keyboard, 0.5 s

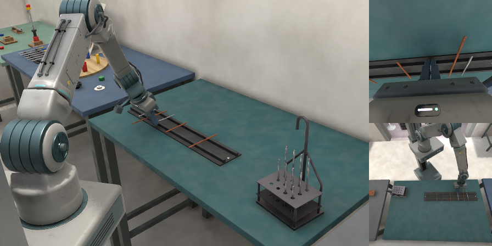R -160 693 1356, 32 91 25, -62 0 78, 3. Base. Camera 1522, -3 46 89, 100 7 0

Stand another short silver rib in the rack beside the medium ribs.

> a6 r35 s5 x3
